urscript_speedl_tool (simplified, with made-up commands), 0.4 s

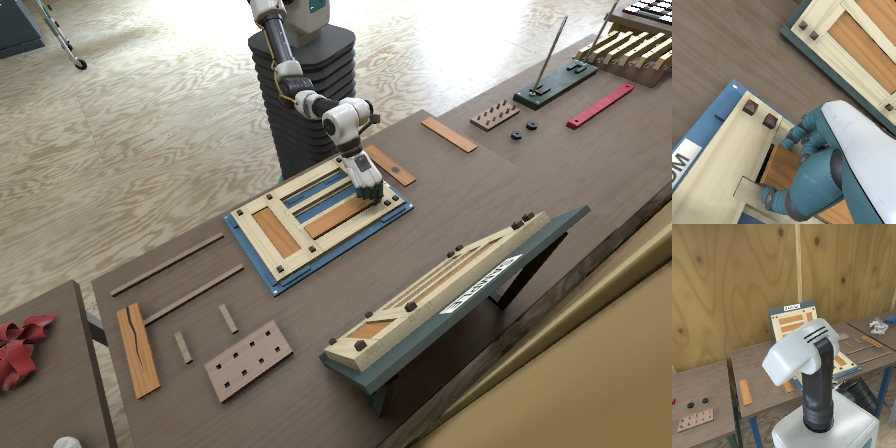R 51 693 637, -1 100 1, 59 1 -81, 28, tips 15 16 124, 15 75 125, 6 44 67, -10 42 59, -22 41 53. Base. Camera 1560, -5 79 61, 100 6 0

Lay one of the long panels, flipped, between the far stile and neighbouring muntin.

speedl(in_tool([0.009, 0.002, 0.000, 0.00, 0.00, -0.02]), a=5)
rq_move(220)
set_thumb([0.000, 0.000, 0.000])
set_index([0.000, 0.000, 0.000])
set_middle([0.000, 0.000, 0.000])
set_ring([0.000, 0.000, 0.000])
set_little([0.000, 0.000, 0.000])
set_base([0.000, 0.000, 0.000])
